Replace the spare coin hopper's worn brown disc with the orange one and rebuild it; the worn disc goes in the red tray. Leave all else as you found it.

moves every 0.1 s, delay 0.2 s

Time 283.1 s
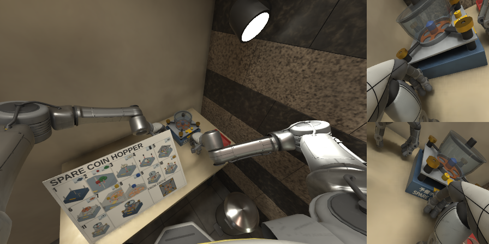C544 R519656353500600500464500593053t513516634i525586635m506586635r489586632e614585317 L465655370500600500457500410054t513484634i525414635m506414635r489414632e391559307 E490544

L501499499
L501499499
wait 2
R497499502 L503499501
R495499506 L506499504
R494499508 L507500506
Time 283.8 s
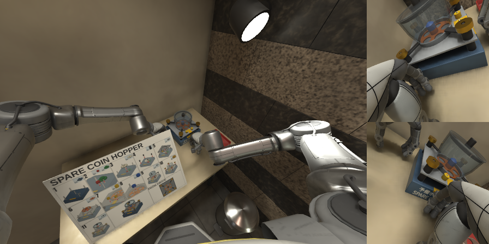C544 R519656353500600500464500593053t513516634i525586635m506586635r489586632e614585317 L465655371500600500457500410054t513484634i525414635m506414635r489414632e391559308 E490544

R496499509 L506500507
R499499509 L505499508
R502499510 L503498509
R503500514m500504500 L503499512
R504500518m500507500 L505500517
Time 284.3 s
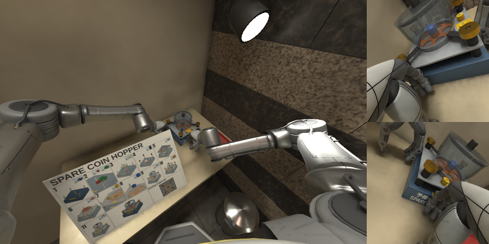C544 R517656358500600500464500593051t513516634i525586635m506580635r489586632e612585320 L468655375500600500457500410050t513484634i525418635m506417635r489414632e395560311 E490544

R505501521m500510501e498491505 L507500520i500494501m501495501
R505502522m500513501 L508500520i501492501m501494501
R505502521i500502500m500514501 L508500518i501492501
R505502519m500516501 L508500516i502492500m501496500
R504501517m500517501 L507500514
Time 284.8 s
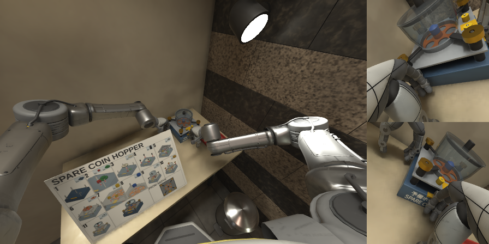C544 R519656367500600501464499593050t513516634i525585635m507578634r489586632e612583321 L470655385500600500458500409052t513484634i524417636m506415636r489414632e401562314 E490544

R503501515m500517501 L507500511i502493500m501497500
R502501511i500499500m500516501 L506500508
R501501507m500516501 L505500504
R500500505m500515501 L504500501i503495499
Lm501499500
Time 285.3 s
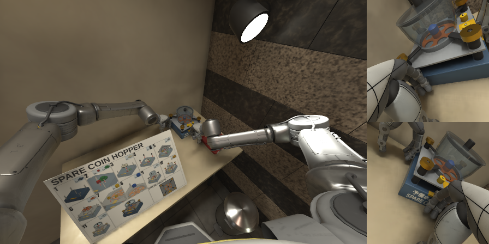C544 R521656372500600501464499593053t513516634i525586635m506585635r489586632e612582321 L471655390500600500458500409054t513484634i524414636m506413635r489414632e404564315 E490544

hold
L503499499m501500500
Rm501510499 Lm500501500
Rm501508499 Lm499502500
hold
Rm502506500
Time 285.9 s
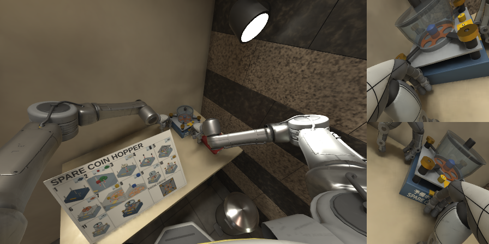C544 R521656373500600501465499594056t513516634i525585635m506590636r489586632e612581321 L472655390500600500458500409055t513484634i525414635m507413635r489414632e405564314 E490544

R498499500m502505500 Li502497501
Rm502504500
Rm502503500
Rm501502500 Li501498500
Rm501501500 L500499498
R501498496m501500500 L497498495i500499500
R504496492m501500500 L494496493
R505488490m500497500 L492488492i499502500
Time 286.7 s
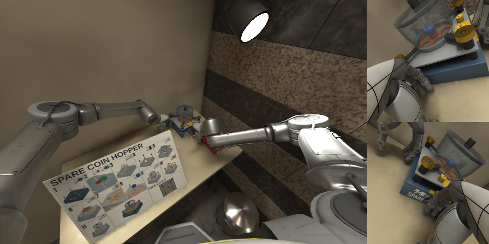C544 R521656373500600500465500594056t513516634i525585635m507590636r489586632e612581321 L472655390500600500457500410055t513484634i526412636m506414636r489414632e405564314 E490544

R505480491m499496500 L493479492
R503475494m499496500e505481503 L494472494i499503500
R500473497 L497470494
R496466495500504500500 L495463488500499500500
R494458492499509500500 L491455480500498500500
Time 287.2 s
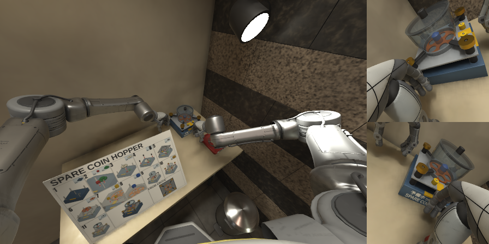C544 R523648369500600500464500593054t513516634i525585635m507586636r489586632e615576320 L469646387500600500457500410054t513484634i525414636m506414636r489414632e400558313 E490544

R491453488500513500500 L487450472499497500500
R489451486500515499500e486480515 L486450469499497500500
R488453486500515499500e482478517 L486452470499497500500e481464483
R489457488499514499500 L487456472499497500500
R492466491499511499500 L490465477499497501500
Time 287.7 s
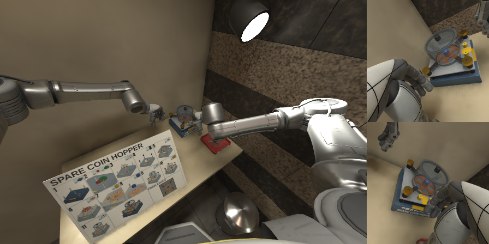C544 R520625365500600500483500599054t513516634i525585635m507586636r489586632e613566324 L464622375500600501461501408053t513484634i525415636m506414636r489414632e389540306 E490544

R494476493500507499500 L493475483
R497488496500504500500 L497487491
hold
R500499499
hold
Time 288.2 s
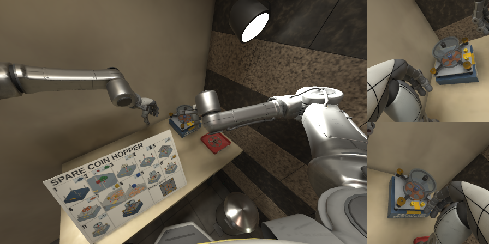C544 R517613362500600500498500600054t513516634i525585635m507586636r489586632e607559329 L460609367500600500464500407053t513484634i525415636m506414636r489414632e382528299 E490544

hold
hold
L500499498
R501498498 L500499498
hold
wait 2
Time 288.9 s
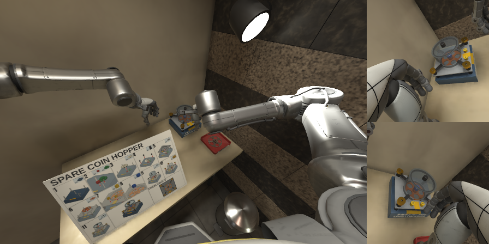C544 R517612361500600500498500600054t513516634i525585635m507586636r489586632e607559329 L460609367500600500464499407053t513484634i525415636m506414636r489414632e382528299 E490544

hold
hold
hold
hold
hold
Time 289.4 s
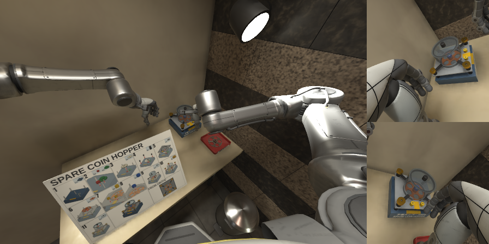C544 R517612361500600500498500600054t513516634i525585635m507586636r489586632e607559329 L460609367500600500464499407053t513484634i525415636m506414636r489414632e382528299 E490544

hold
hold
hold
hold
hold
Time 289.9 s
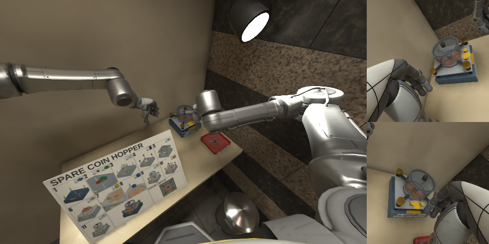C544 R517612361500600500498500600054t513516634i525585635m507586636r489586632e607559329 L460609367500600500464499407053t513484634i525415636m506414636r489414632e382528299 E490544

done
